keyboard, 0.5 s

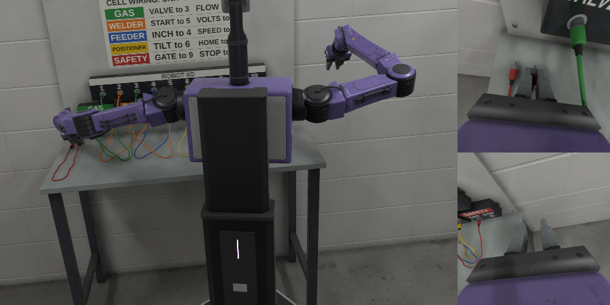R 406 522 2001, -7 71 70, 100 0 9, 30. L -705 795 1989, -4 71 71, 100 0 5, 14. Base. Camera 1628, -2 41 91, 100 6 0

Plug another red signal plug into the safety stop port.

L> a4 r61 s44 k5 x14
